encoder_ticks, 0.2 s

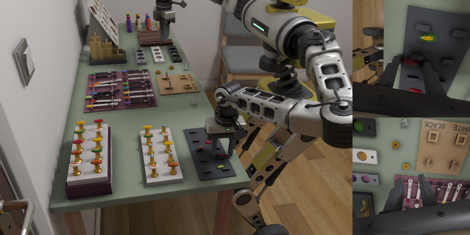R joints 105 79 -93 116 -82 100 -157, 360 -350 182, 0 0 -100, -26 97 0, 27. L joints 72 69 -91 131 73 -81 -35, 312 249 19, -1 0 -100, 99 -15 -1, 43. Torso joints 365. Base. Camera 627 886 636, -21 -79 -57, -97 25 1
3247,2943,995,3373,1118,3182,266,27,2868,2833,1010,3538,2883,1125,1649,43,365,0,0,2048

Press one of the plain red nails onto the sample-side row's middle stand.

3247,2943,995,3372,1118,3182,266,27,2861,2831,1007,3535,2875,1132,1649,43,365,0,0,2048
